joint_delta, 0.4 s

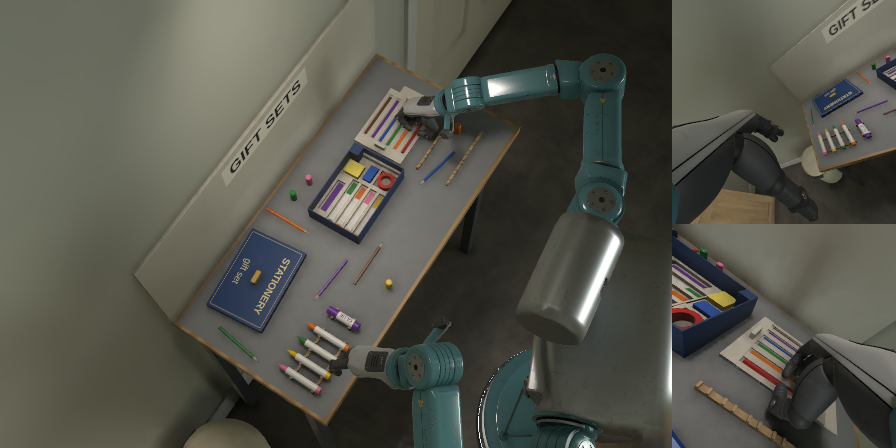R joints 109 92 -103 109 66 -47 50, 524 -481 4, 5 16 -99, 94 -35 0, 5, tips 18 33 106, 18 61 108, 7 44 68. L joints 151 47 -86 113 99 -97 66, 471 188 325, 0 0 -100, -100 0 0, 96, tips 15 12 123, 21 -106 124, 4 -106 125. Torso joints 151. Base. Camera 350 541 1799, 15 -38 -91, -97 -23 -7

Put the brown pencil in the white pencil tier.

R509503515505513478491499t500500500i500501500m499500505 B500500500
